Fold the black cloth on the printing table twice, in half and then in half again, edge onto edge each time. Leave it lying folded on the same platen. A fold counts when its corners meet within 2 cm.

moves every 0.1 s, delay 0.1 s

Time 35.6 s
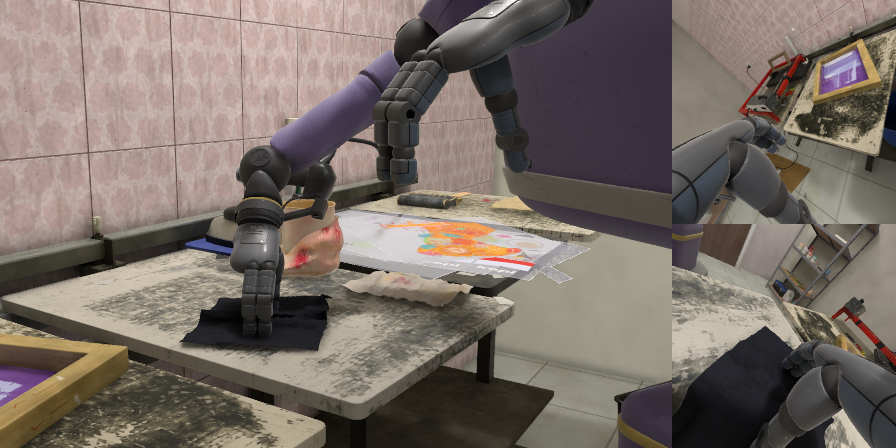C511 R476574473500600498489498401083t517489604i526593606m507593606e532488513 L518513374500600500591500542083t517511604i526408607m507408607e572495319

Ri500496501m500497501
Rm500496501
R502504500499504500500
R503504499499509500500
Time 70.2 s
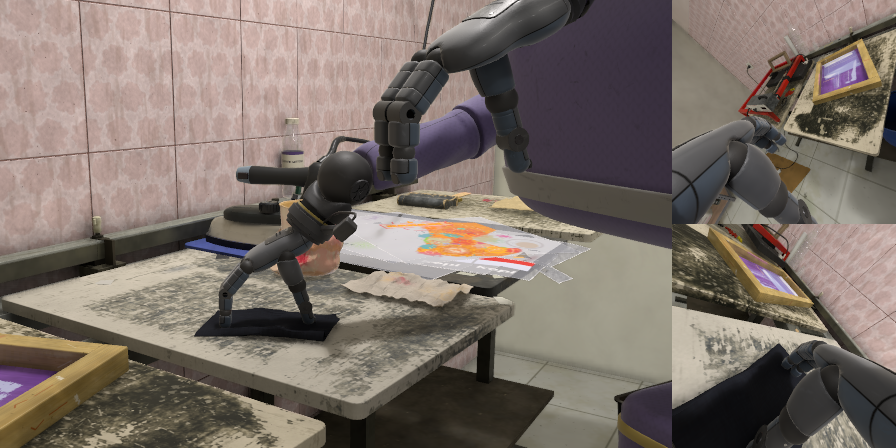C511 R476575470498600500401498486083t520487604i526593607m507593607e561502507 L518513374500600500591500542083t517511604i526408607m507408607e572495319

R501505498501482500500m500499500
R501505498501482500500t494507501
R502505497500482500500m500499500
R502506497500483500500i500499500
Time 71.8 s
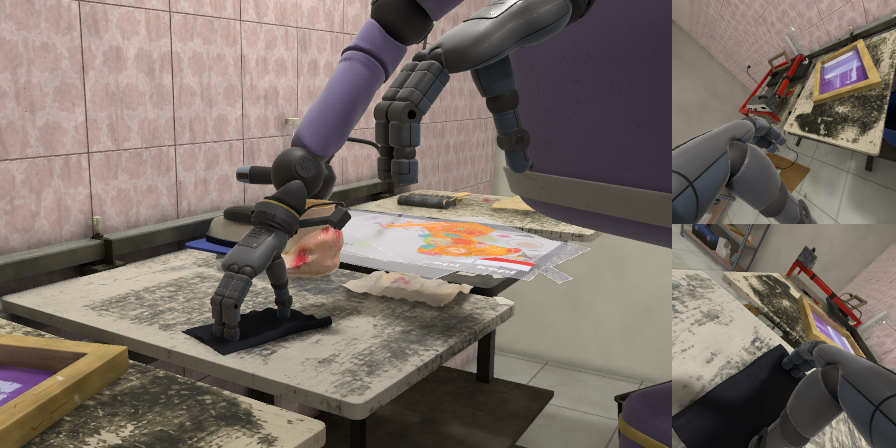C511 R473574466499600499440499420083t519491604i526592606m507592606e524477517 L518514374500600500591500542083t517511604i526408607m507408607e572495319

R505507495499487500500e509517494
R504507494500484499500m500499501e507518491
R502507493500484500500e503517489
R502507492499487500500
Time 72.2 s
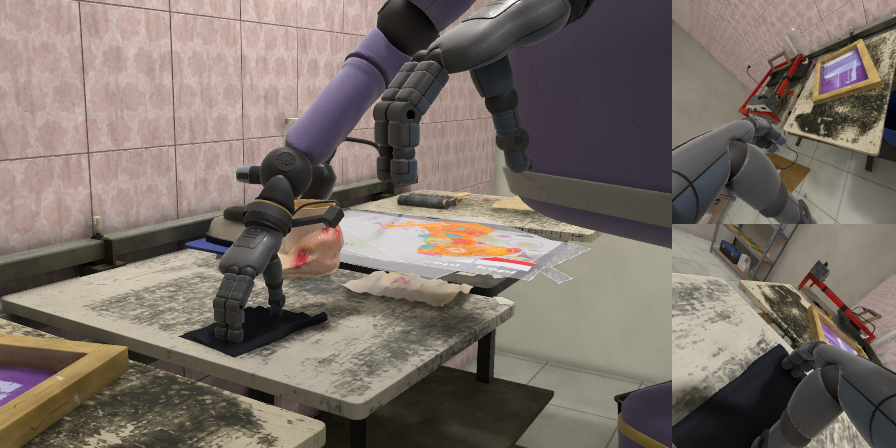C511 R472574465499600499455498411083t514493604i526592607m507592607e526481515 L518514374500600500591500542083t517511604i526408607m507408607e572495319

R503505493500492499500
R504501495t498503500
R505491497t500503500
R505481498t502501500
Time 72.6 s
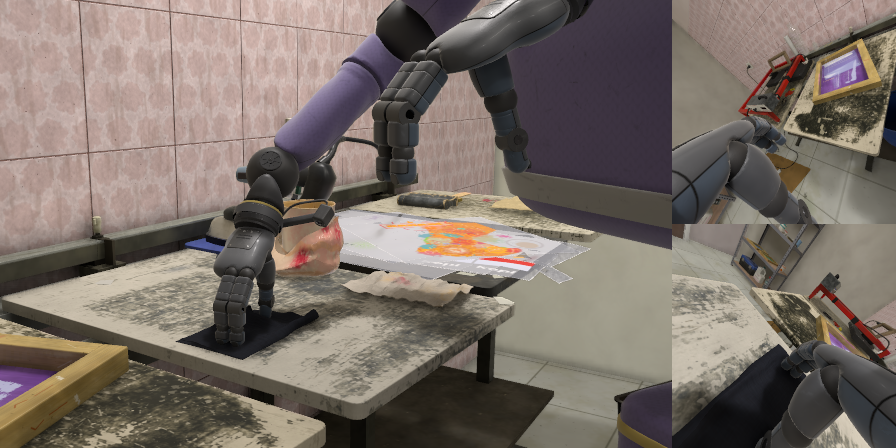C511 R472574463499600498462498407082t512494603i526591607m507591607e525481515 L518514374500600500591500542083t517511604i526408607m507408607e572495319

R502482499t504497501m500501500
Rt504495501
Ri500501499m500501499
Rt501498500
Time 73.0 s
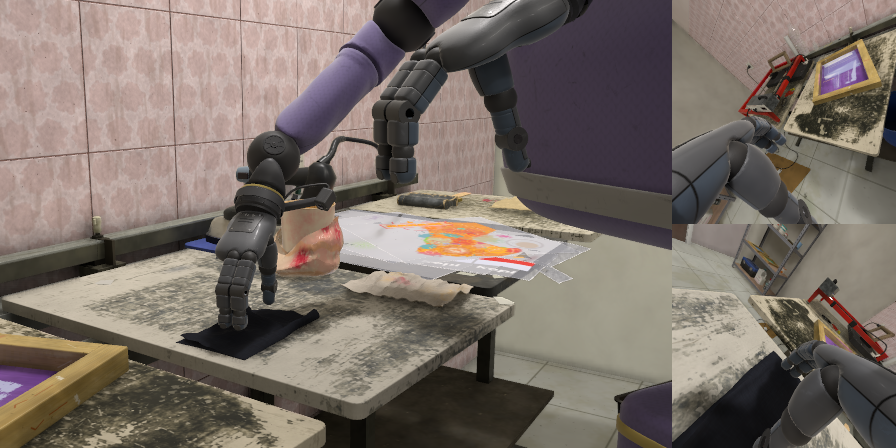C511 R472569463499600498463498407083t516490604i526591607m507591607e525477517 L518513374500600500591500542083t517511604i526408607m507408607e572495319

Rt500507501i500496499m500496499
R500498496t500511501i500488500m500488500
R497497493t500513501i500487500m500487500
R495497491t500512500i500487500m500487500
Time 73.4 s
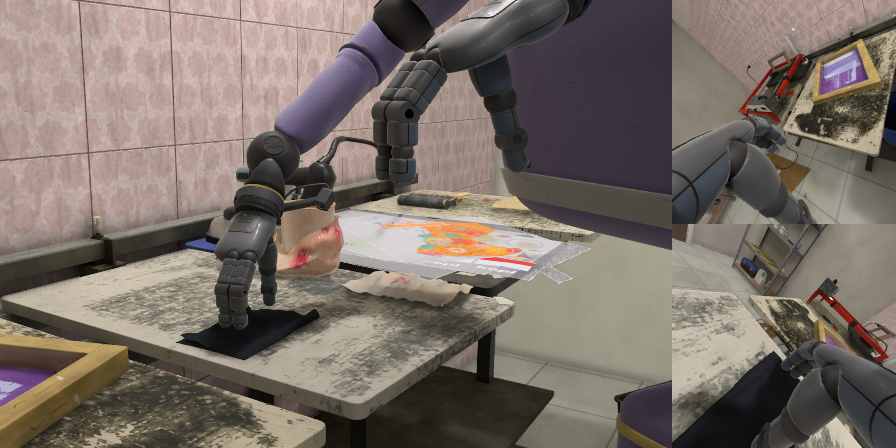C511 R472569462500600498463498407071t517498606i526585606m507585606e524478517 L518513374500600500591500542083t517511604i526408607m507408607e572495319

R495497491t500512500i500488500m500488500
R496498491500501500500t500513500i500488500m500488500
R495498490500502501500t500512500i500488500m500488500
R495499491500503501500t500505500i500495500m500495500
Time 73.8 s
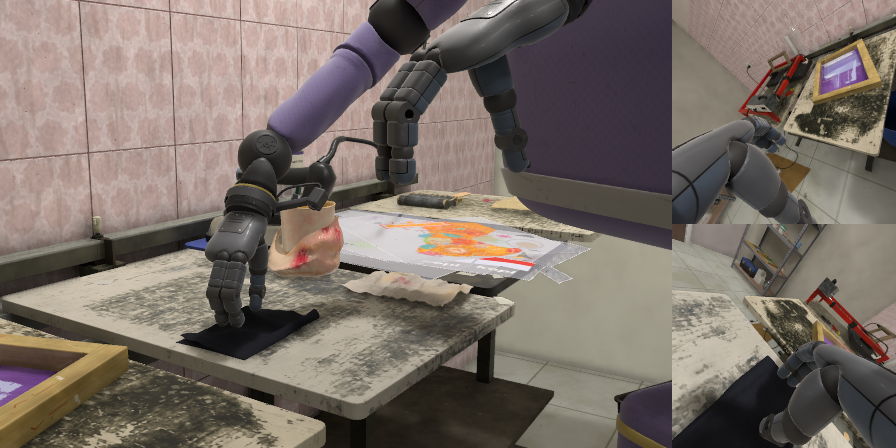C511 R469568458500600498462498407042t517512606i526570607m507570607e522479514 L518513374500600500591500542083t517511604i526408607m507408607e572495319

R496500491499504500500t500503500i500495500m500495500
R496500491499504500500t500502500i500496500m500496500
R496500491500504501500t500501500i500498500m500499500
R495499491500505501500t501512498i500491498m500495499
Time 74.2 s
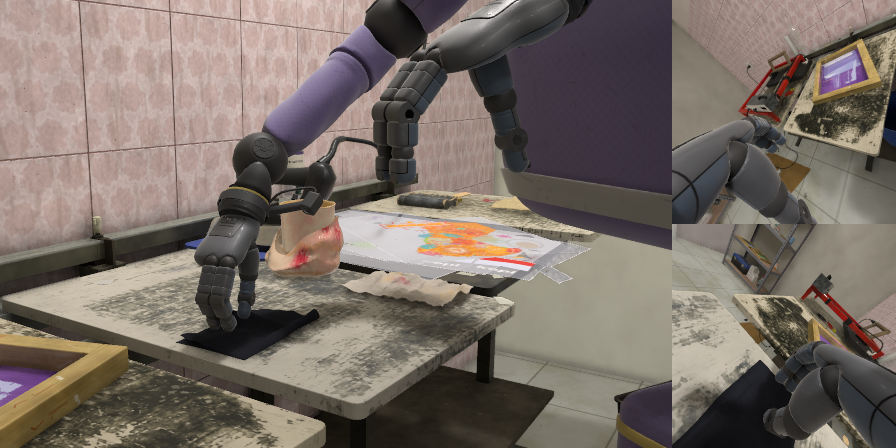C511 R467569455499600497457497410031t517517606i526563607m507563607e521480512 L518513374500600500591500542083t517511604i526408607m507408607e572495319

R495499491499505501500t500503500i500497500m500498500
R496500491499504500500t501511498i500491498m500495499
R496500491499504500500t500496501i500503501m500503501
R496501492500504501500
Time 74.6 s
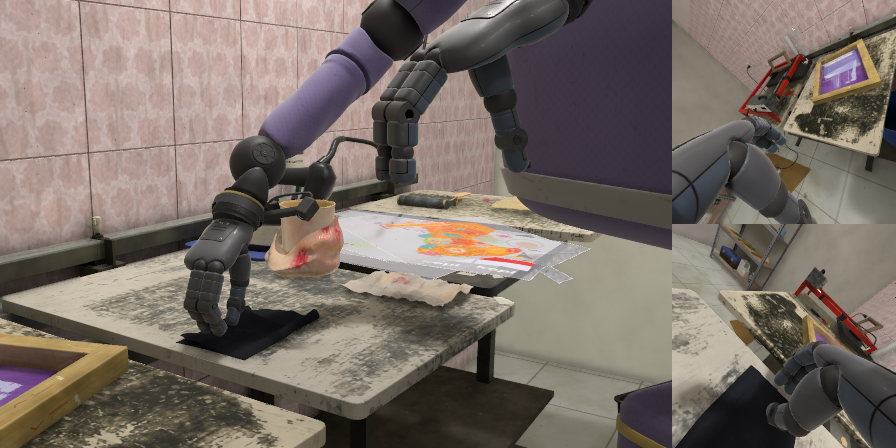C511 R464569451498600496451496413018t517525605i526558606m507558606e519481510 L518513374500600500591500542083t517511604i526408607m507408607e572495319

R497504494500503501500i500504501m500504501
R499506495500502500500
R501508497
R501508500
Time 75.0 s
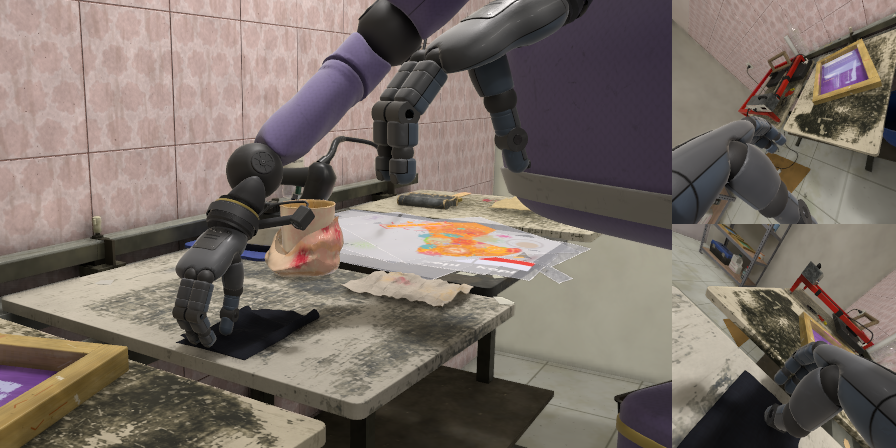C511 R462572448498600496447496415027t517519606i526562607m507562607e519484507 L518513374500600500591500542083t517511604i526408607m507408607e572495319

R501508499
R499506496501500500500e495503491
R497506492502500499500
R496507489503500498500t498503499
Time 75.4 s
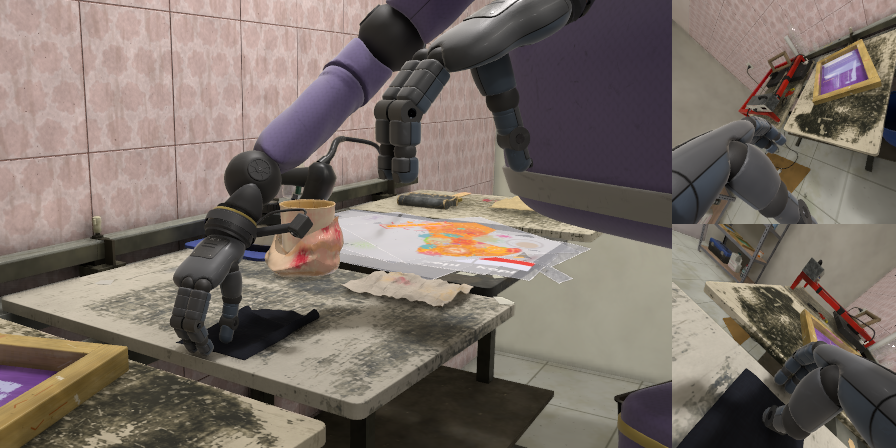C511 R461573447498600497447497415032t519515606i526562607m507562607e516484504 L518513374500600500591500542083t517511604i526408607m507408607e572495319

R497507488505499497500t497507499
R499507490507499496500t497511499
R500507492509499494500t497514499
R501507495511500493500t498516499
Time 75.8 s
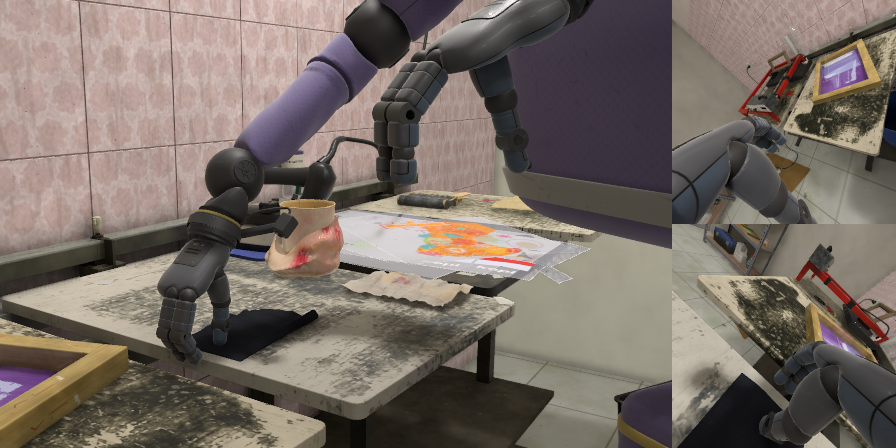C511 R459574444505600508447510416037t516509606i526562607m507562607e511484497 L518514374500600500591500542083t517511604i526408607m507408607e572495319

R500507496512500494500t499517498
R500507496512500494500t500517498
R501506496510500494500t501517497
R501505498506499496500t501518497
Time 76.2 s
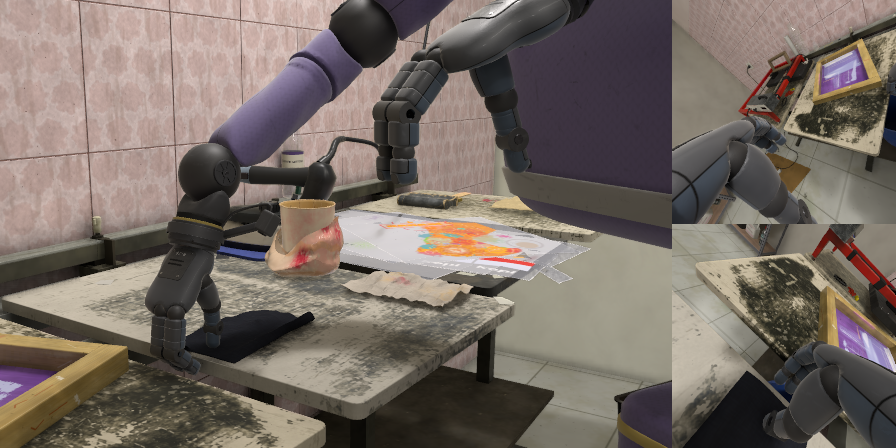C511 R458576443516595526449531420032t515514606i526562607m507562607e506484488 L518513374500600500591500542083t517511604i526408607m507408607e572495319

R502504499502499499500t502517497
hold
Rt503516497
Rt502509499i500495500m500495500
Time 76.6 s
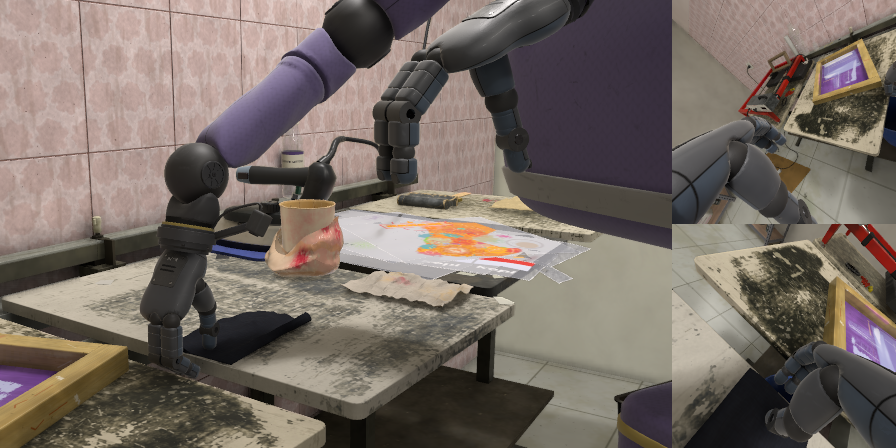C511 R458576443519593530450536421029t515517605i526562607m507562607e506484487 L518513374500600500591500542083t517511604i526408607m507408607e572495319

R502503498t502503500
Rt502501500i500495500m500495500
R502502498t502501500i500494500m500494500
R502502498i500495500m500495500
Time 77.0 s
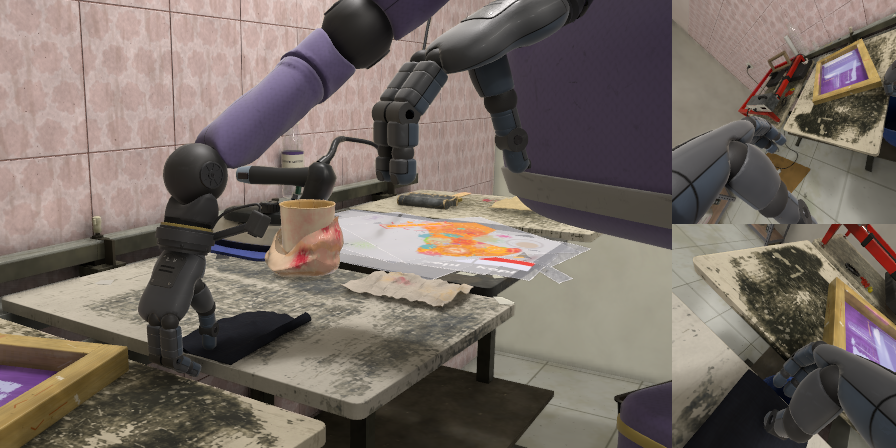C511 R458576442519594530451535421026t515514605i526556607m507556607e506484486 L518514374500600500591500542083t517511604i526408607m507408607e572495319

Rt502502500i500494500m500494500
R502501499i500494500m500494500
R502500499i500494500m500494500
R502500499i500494500m500494500
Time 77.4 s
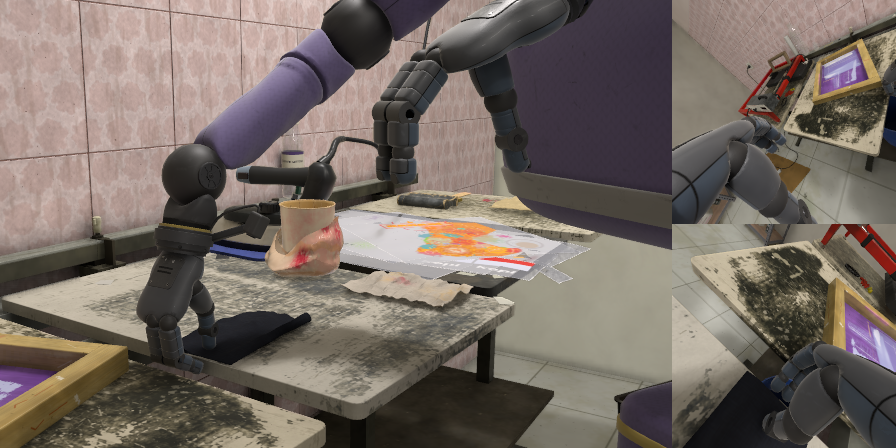C511 R458576441518594530451535420021t515512606i526548607m507548607e506484486 L518513374500600500591500542083t517511604i526408607m507408607e572495319

R502500499i500494500m500494500
Ri500494500m500494500
Rt501507500i500498499m500499499
Rt501513499i500496497m500498498
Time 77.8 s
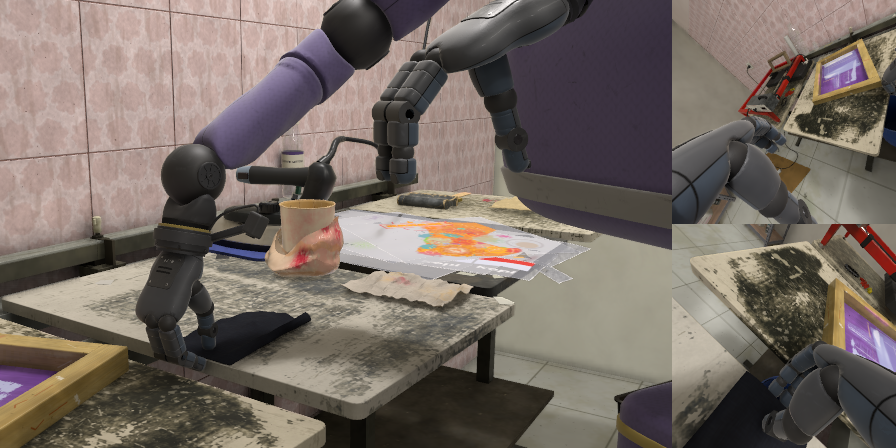C511 R457576441518594530451535420015t516512606i526543607m507543607e506484486 L518513374500600500591500542083t517511604i526408607m507408607e572495319

R503499500t502518498i500493496m500496498
Rt502519497i500491496m500495498
R503495502t502516497m500495499
R505490505t501509499i500495499m500498500
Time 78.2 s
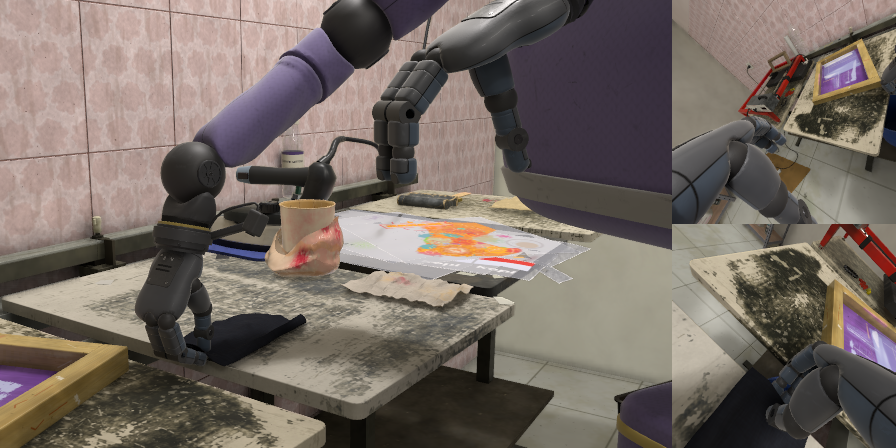C511 R458575441518594529451535420000t517526604i526539605m507539605e506484487 L518513374500600500591500542083t517511604i526408607m507408607e572495319

R508483510t500503500
R511478516501500500500t500503500
R513479518499500500500t500505499i500496498m500498499
R514482520497500501500t501506498i500495497
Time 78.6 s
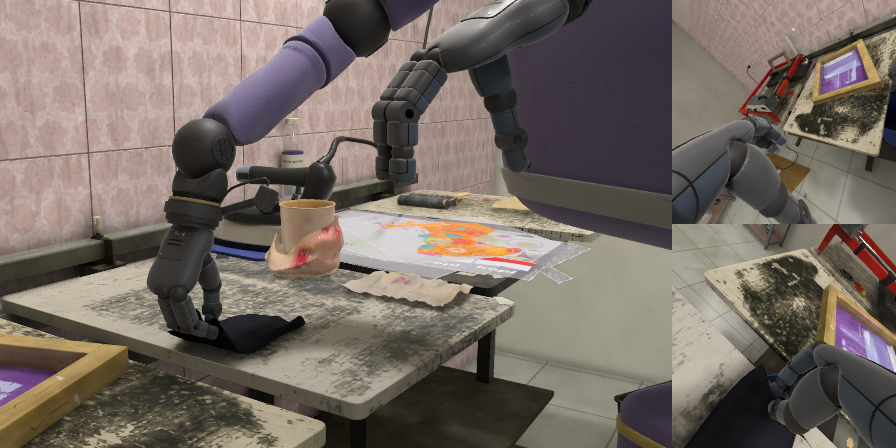C511 R461567447518594529450534420000t517527605i526539606m507539606e507478498 L518513374500600500591500542083t517511604i526408607m507408607e572495319

R512486517496500502500t501507498e507485525
R510490513497500502500t501508498i500494497m500497499
R506495507498500501500t501509498
R503498502t501510497i500493496
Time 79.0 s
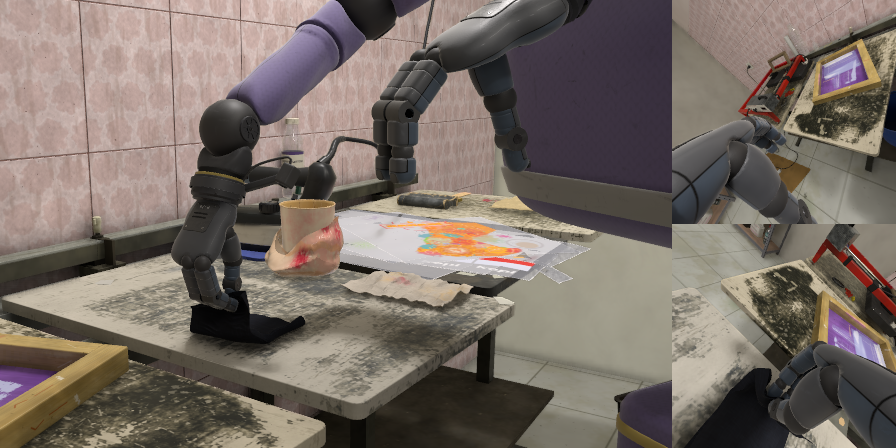C511 R465564453516596525450529419000t517527605i526538606m507538606e510473506 L518513374500600500591500542083t517511604i526408607m507408607e572495319

Rm500497498
hold
hold
R504498504497500502500
R507498508494500504500
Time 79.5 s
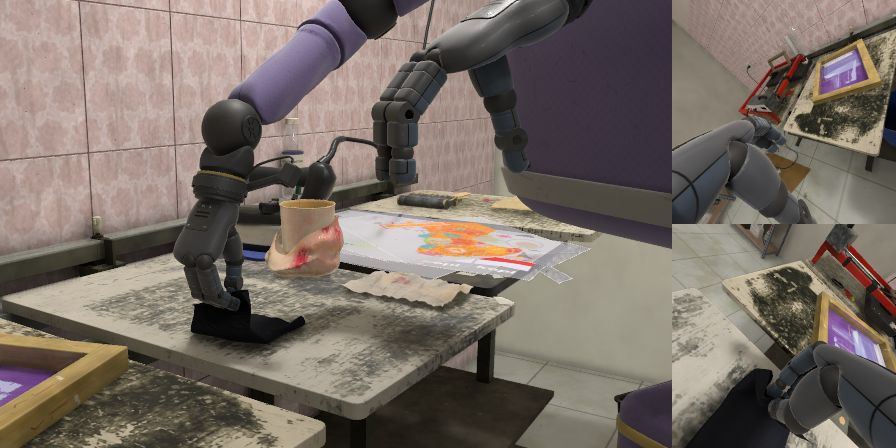C511 R465563453515596523449527418000t517527605i526538606m507538606e511473508 L518514374500600500591500542083t517511604i526408607m507408607e572495319

R510498513490500506500
R511499514487500507500
R511501514487500507500
R510502511488500507500
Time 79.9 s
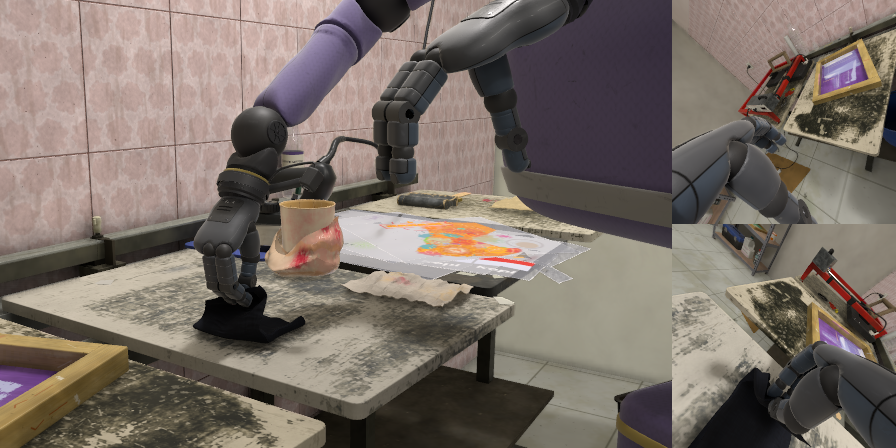C511 R469564459505600506448508415000t517527605i526538606m507538606e517470516 L518513374500600500591500542083t517511604i526408607m507408607e572495319

R508502509490500507500
R507503509491500506500
R506504507492500505500
R506504507492500505500
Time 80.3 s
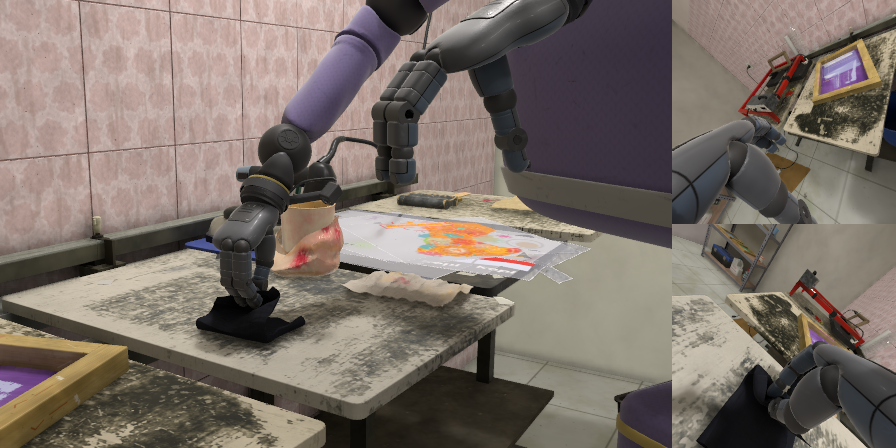C511 R471566462496600492447491416000t517527605i526538606m507538606e525474520 L518513374500600500591500542083t517511604i526408607m507408607e572495319

R506505507491499506500
R506507508489499507500
R506508509489500507500
R504508509493501506500
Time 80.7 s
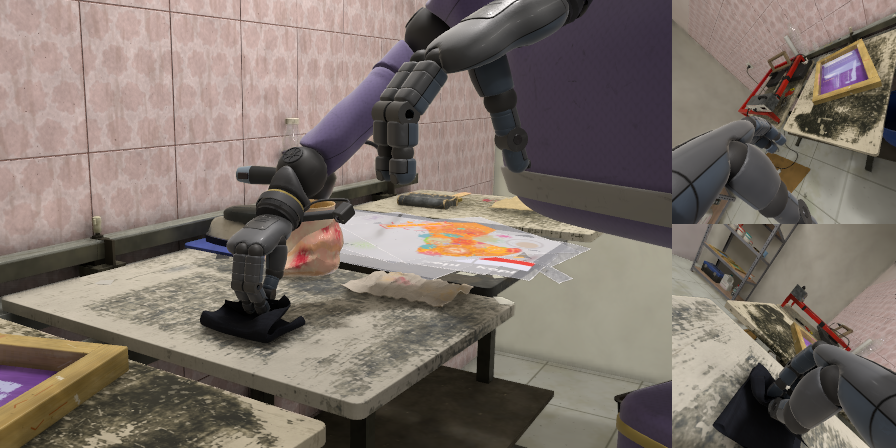C511 R474570466487596477449474418000t517527605i526538606m507538606e540487519 L518513374500600500591500542083t517511604i526408607m507408607e572495319

R503507506495500504500
R502503502498500502500
R501500500500500501500
hold
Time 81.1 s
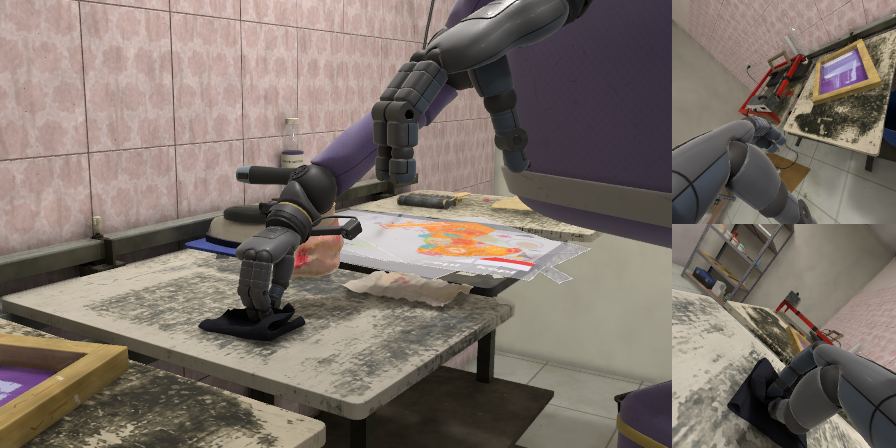C511 R475572468483595473450468420000t517527605i526538606m507538606e544491517 L518513374500600500591500542083t517511604i526408607m507408607e572495319

hold
R502498502
R503497503
R503498502
R502498501
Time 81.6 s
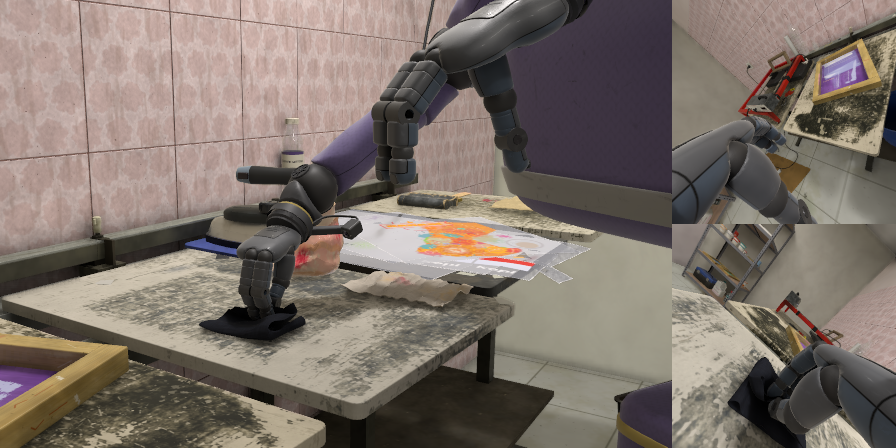C511 R475572468483595473450468419000t517527605i526538606m507538606e545490517 L518513374500600500591500542083t517511604i526408607m507408607e572495319

hold
hold
R501498499503500498500i500494497m500498499
R501497499506500496500t500502499i500504500m500507501
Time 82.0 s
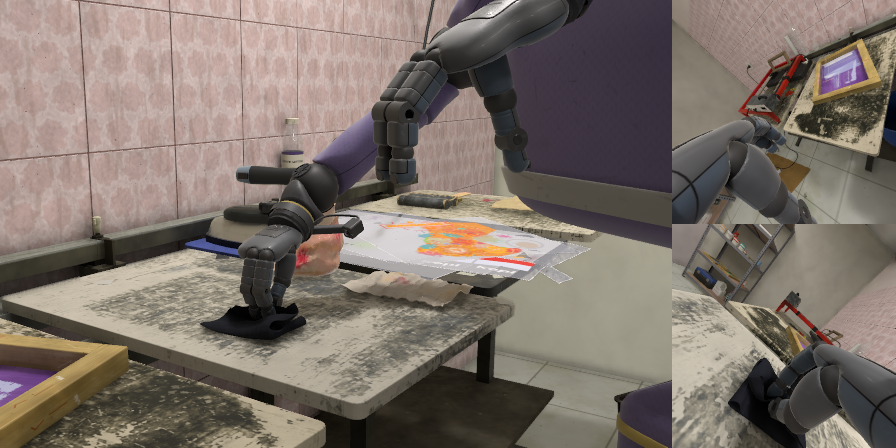C511 R475572469485596475449470419000t517527605i526538606m507538606e544489518 L518513374500600500591500542083t517511604i526408607m507408607e572495319

R501496499508500496500t500488501i500522502m500523502
R501496499508500496500t500478501i500531501m500532501
R502496500506500496500t500478501i500531500m500531500
R502496501504500497500
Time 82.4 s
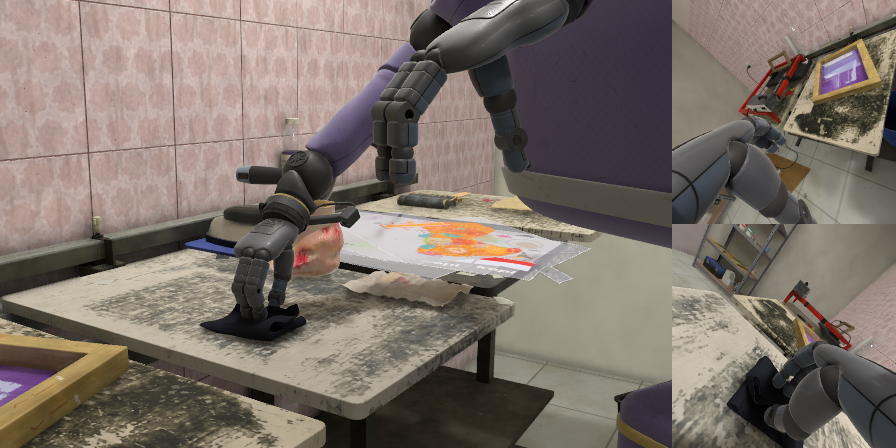C511 R475571469491598485448483416041t517510606i526567607m507567607e537482521 L518514374500600500591500542083t517511604i526408607m507408607e572495319

R503496501504500497500
R504497502506500497500
R504497505507500496500
R506497509507500495500
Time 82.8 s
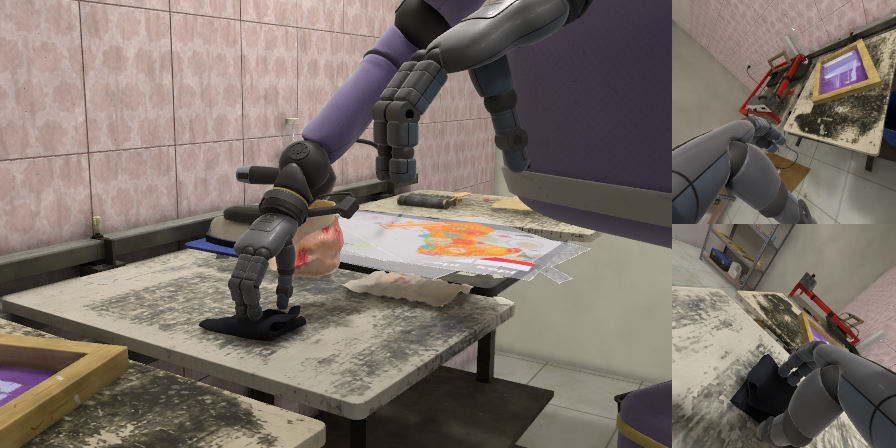C511 R476570470496600493447492415056t517504606i526576607m507576607e531476523 L518513374500600500591500542083t517511604i526408607m507408607e572495319

R509494514506500496500e487478505
R512491517505500498500
R510483513
R506477506
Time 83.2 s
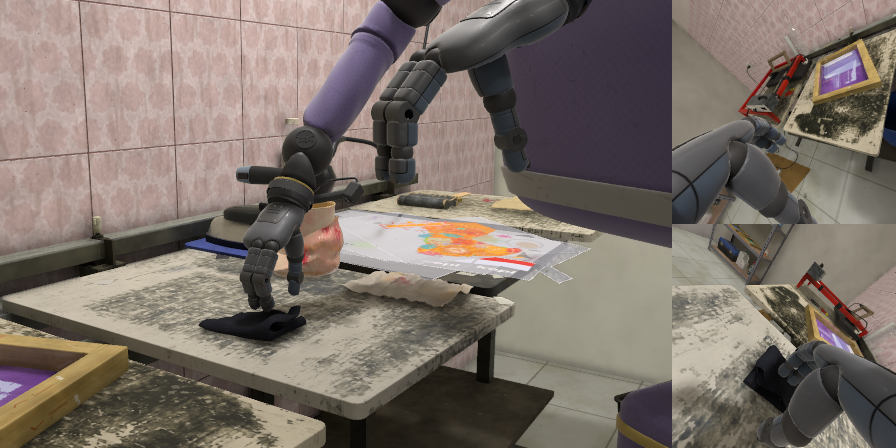C511 R480566477500600501447500415056t517504606i526576607m507576607e528466526 L518513374500600500591500542083t517511604i526408607m507408607e572495319

R501476499
R497479493
R496483491
R496486491
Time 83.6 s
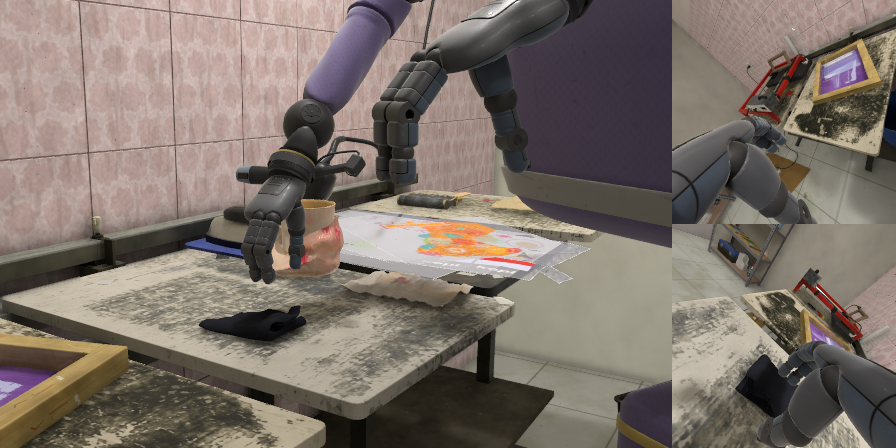C511 R479557475500600501447500415056t517504606i526576607m507576607e526458528 L518514374500600500591500542083t517511604i526408607m507408607e572495319

hold
R501496498
hold
hold
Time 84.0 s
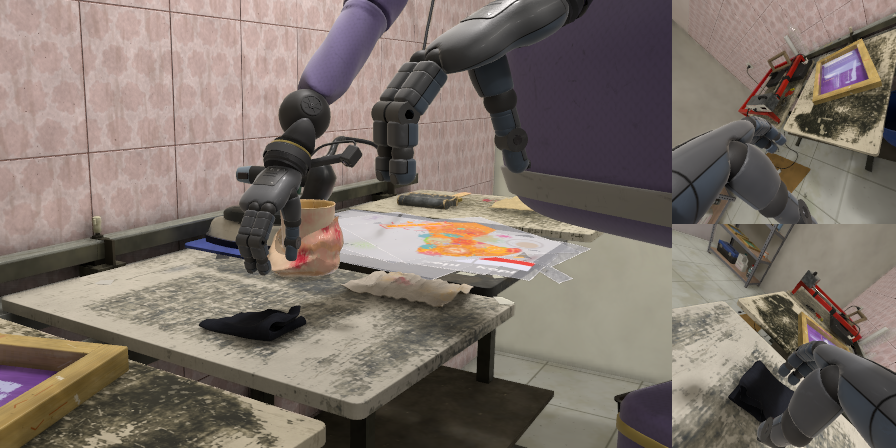C511 R478555474500600501447500415056t517504606i526576607m507576607e525457528 L518514374500600500591500542083t517511604i526408607m507408607e572495319

R501502493t500506500i500495500m500495500
R502506487
R503508483500501500500t500501500i500499500m500500499
R503509483t500509499i500494499m500497499
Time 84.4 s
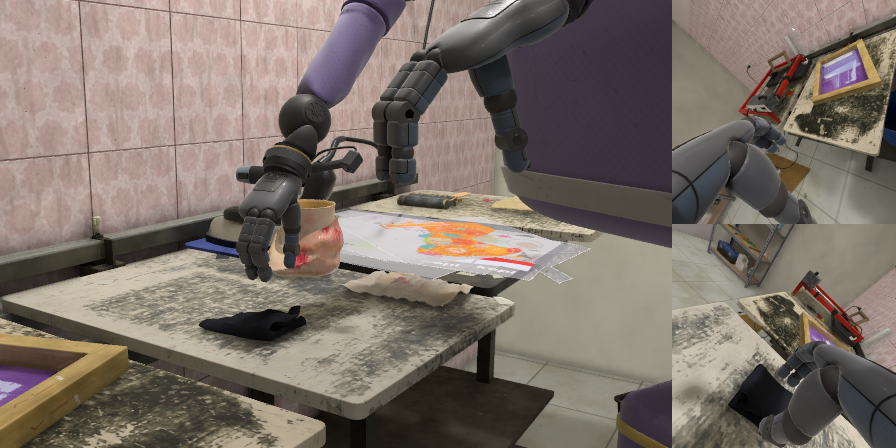C511 R479558469500600501447501415048t517508606i526572607m507572607e523460526 L518513374500600500591500542083t517511604i526408607m507408607e572495319

R503509483t500501500i500499500m500499500
R504509484499501500500t500508500i500493500m500496500
R504509483t500498500i500500501m500500501
R504511484i500501500m500501500
